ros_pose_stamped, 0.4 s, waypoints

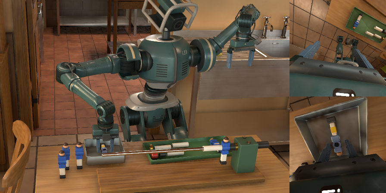R 342 -431 40, -13 3 -99, 22 98 0, 46. L 345 234 372, 0 0 -100, 0 -100 0, 110. Base. Camera 1870 -972 984, -83 39 -39, 41 91 5
right_pose: {position: {x: 0.3424, y: -0.4314, z: 0.0404}, orientation: {x: -0.110, y: -0.992, z: -0.009, w: 0.064}}
right_gripper: {position: 0.0463}
left_pose: {position: {x: 0.3450, y: 0.2339, z: 0.3718}, orientation: {x: -1.000, y: -0.001, z: 0.000, w: 0.000}}
left_gripper: {position: 0.1100}
base: {forward: 0.0000, left: 0.0000, turn_left: 0.000}

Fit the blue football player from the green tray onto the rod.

right_pose: {position: {x: 0.3497, y: -0.3758, z: 0.0764}, orientation: {x: 0.057, y: -0.996, z: -0.008, w: 0.064}}
right_gripper: {position: 0.0500}
left_pose: {position: {x: 0.3450, y: 0.2340, z: 0.3717}, orientation: {x: -1.000, y: -0.001, z: 0.000, w: 0.000}}
base: {forward: 0.0000, left: -0.0001, turn_left: 0.000}
